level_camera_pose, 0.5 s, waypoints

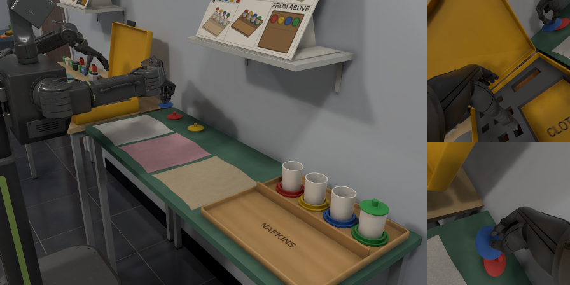R -218 570 1739, 0 100 0, 49 0 87, 6, tips 13 28 105, 20 45 106, 5 48 105, -8 36 47, -18 35 43. L -536 463 1844, 0 100 0, -81 0 -58, 81, tips 13 10 103, 18 -89 104, 3 -90 105, -11 -90 102, -24 -88 86. Base. Camera 645, 0 41 91, 100 0 0
R446643685500600500549500587006t500500500i500500500m500500500r500500500l500500500 L366616711500600500419500442081t500500500i500500500m500500500r500500500l500500500 B500500500

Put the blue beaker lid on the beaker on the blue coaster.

R471632640500600499574501568000t502513496i498493497m500494497l501499500
